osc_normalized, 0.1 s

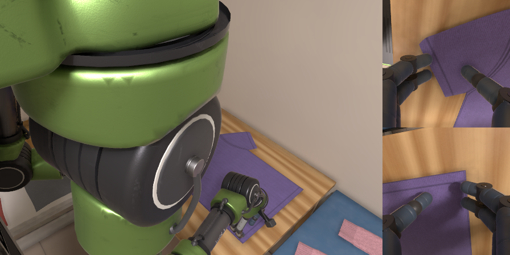R 471 -144 38, 0 0 -100, -100 7 0, 36, tips 0 -27 146, 12 26 147, -12 26 147. L 389 153 37, -1 0 -100, 99 11 -1, 36, tips 0 28 145, 12 -26 147, -12 -26 147. Base. Camera -9 -394 819, 53 57 -63, 76 -65 5

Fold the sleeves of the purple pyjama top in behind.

[0.001, 0.002, -0.013, 0.000, 0.000, 0.000, 0.43, 0.000, 0.000, 0.000, 0.000, 0.000, 0.000, 0.000, 0.000, 0.000, 0.000, 0.001, -0.015, 0.000, 0.002, -0.004, 0.42, 0.000, 0.000, 0.000, 0.000, 0.000, 0.000, 0.000, 0.000, 0.000, 0.000, 0.000, 0.000]
